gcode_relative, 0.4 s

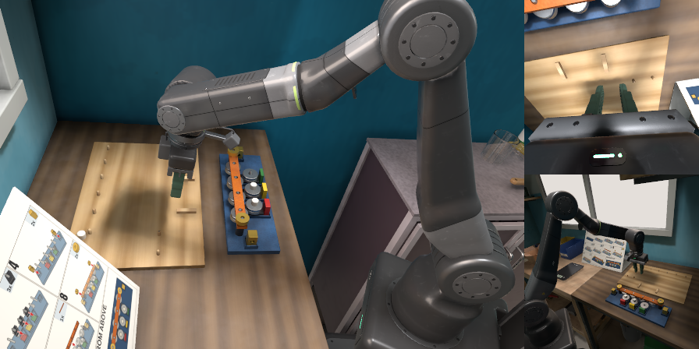R 630 45 955, 9 5 -99, -45 90 0, 28. Base. Camera 335 555 1509, 18 -75 -64, -92 -36 17

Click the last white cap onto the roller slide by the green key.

G91 G1 X64.6 Y71.3 Z-7.7 A-1.5 B2.5 C14.0 S27.5
